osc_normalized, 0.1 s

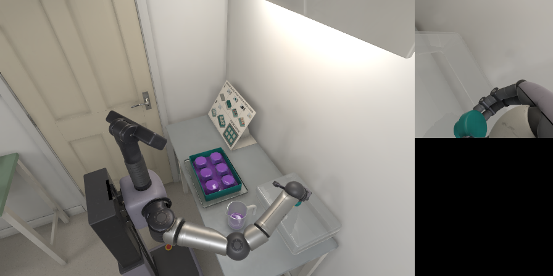R 652 -264 170, 1 0 -100, 99 17 1, 28, tips 12 16 104, 20 57 105, 6 57 105, -9 34 51. Base. Camera 62 -624 1099, 30 67 -68, 90 -43 -3

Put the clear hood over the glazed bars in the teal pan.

[-0.022, 0.073, 0.094, 0.000, 0.000, 0.000, 0.66, 0.000, 0.000, 0.000, 0.000, 0.000, 0.000, 0.000, 0.000, 0.000, 0.000, 0.003, -0.008, 0.000, 0.000, 0.000]
